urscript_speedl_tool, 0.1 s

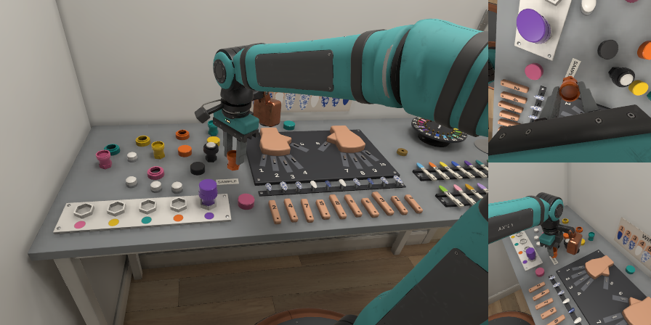R -3 441 636, 0 100 0, -69 0 72, 34. Camera 527, 3 59 81, 100 -5 0

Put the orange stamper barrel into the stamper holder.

speedl(in_tool([0.224, 0.029, -0.093, 0.00, -0.02, -0.40]), a=5)
rq_move(199)
